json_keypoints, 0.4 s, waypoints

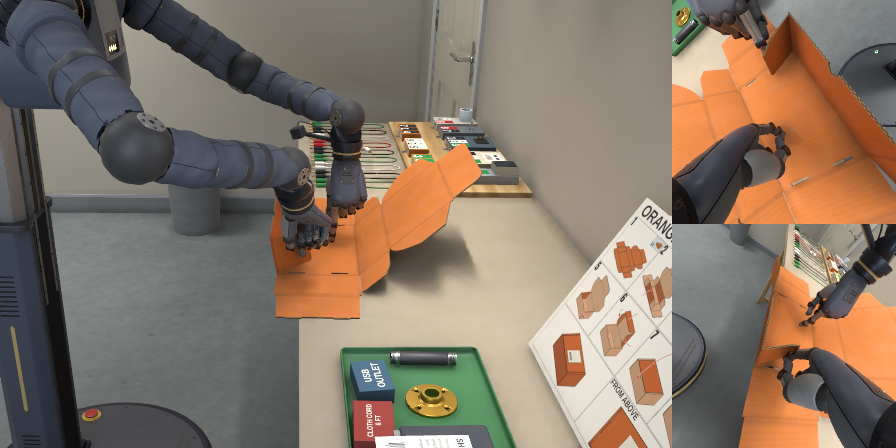R 467 -149 891, -5 -15 -99, 33 93 -15, 0, tips 32 78 94, 28 109 122, 5 40 64, -10 38 59, -22 38 54. L 540 100 885, -7 52 -85, -10 85 52, 0, tips 32 -78 95, 29 -109 121, 6 -40 63, -10 -37 59, -22 -37 55. Base. Camera 524 -1392 1505, 1 92 -40, 100 0 3
{"right": {"points": [473.2, -131.7, 1009.1, 464.1, -158.5, 892.1, 470.6, -139.9, 889.0], "thumb": [32.5, 78.0, 94.1], "index": [27.9, 109.2, 121.8], "middle": [5.1, 40.2, 64.2], "ring": [-9.7, 37.7, 59.0], "little": [-21.8, 37.7, 54.5]}, "left": {"points": [547.9, 37.4, 987.4, 538.9, 108.0, 890.3, 540.9, 91.1, 879.8], "thumb": [32.3, -78.0, 94.6], "index": [29.1, -109.3, 121.1], "middle": [5.6, -40.4, 63.5], "ring": [-9.8, -37.5, 59.0], "little": [-22.0, -37.3, 54.5]}, "base": [0.0, 0.0, 0.000]}

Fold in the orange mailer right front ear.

{"right": {"points": [454.5, -83.8, 1011.0, 451.0, -124.3, 897.6, 452.8, -105.1, 892.5], "thumb": [32.8, 78.6, 94.7], "index": [29.0, 111.9, 120.4], "middle": [5.1, 40.1, 64.2], "ring": [-9.7, 37.6, 58.5], "little": [-21.6, 37.7, 54.4]}, "left": {"points": [547.4, 35.6, 978.7, 537.8, 108.6, 883.4, 539.9, 91.9, 872.5], "thumb": [32.2, -78.0, 94.5], "index": [28.7, -122.6, 115.3], "middle": [5.5, -40.0, 63.9], "ring": [-9.8, -37.6, 58.9], "little": [-21.8, -37.4, 54.6]}, "base": [0.2, 0.0, -0.001]}
